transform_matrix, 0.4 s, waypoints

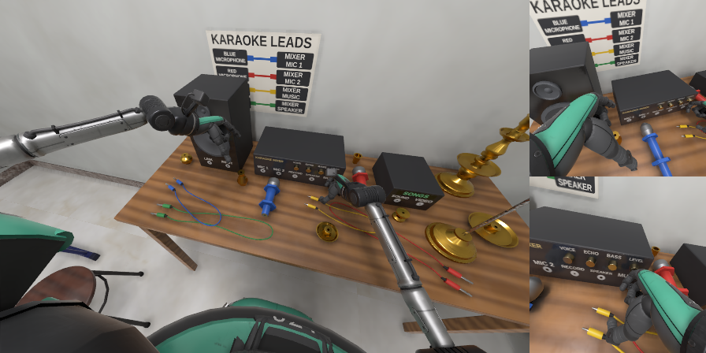R 546 -91 52, 11 44 -89, 97 -23 1, 36, tips 15 12 112, 15 82 113, 6 44 74, -10 41 66, -21 39 60. L 502 225 247, 5 -52 -85, -100 -8 -1, 72, tips 15 12 123, 15 -105 124, 6 -44 75, -10 -40 66, -21 -39 59. Base. Head 14 45. Camera 101 20 592, 65 17 -74, 24 -97 -1
right matrix: 0.202 0.973 0.110 0.546 0.869 -0.230 0.439 -0.091 0.452 0.006 -0.892 0.052; gripper: 0.036; thumb: 0.015 0.012 0.112; index: 0.015 0.082 0.113; middle: 0.006 0.044 0.074; ring: -0.010 0.041 0.066; little: -0.021 0.039 0.060
left matrix: 0.066 -0.997 0.049 0.502 -0.849 -0.081 -0.522 0.225 0.524 -0.007 -0.852 0.247; gripper: 0.072; thumb: 0.015 0.012 0.123; index: 0.015 -0.105 0.124; middle: 0.006 -0.044 0.075; ring: -0.010 -0.040 0.066; little: -0.021 -0.039 0.059
base: 0.000 0.000 0.000
head: 0.244 0.786

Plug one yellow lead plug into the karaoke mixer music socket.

right matrix: 0.203 0.975 0.089 0.558 0.869 -0.221 0.443 -0.084 0.452 -0.013 -0.892 0.043; gripper: 0.045; thumb: 0.015 0.007 0.121; index: 0.017 0.094 0.125; little: -0.021 0.040 0.060
left matrix: 0.067 -0.997 0.047 0.503 -0.849 -0.081 -0.522 0.225 0.524 -0.005 -0.852 0.246; index: 0.015 -0.106 0.124; ring: -0.010 -0.041 0.066; little: -0.021 -0.039 0.060
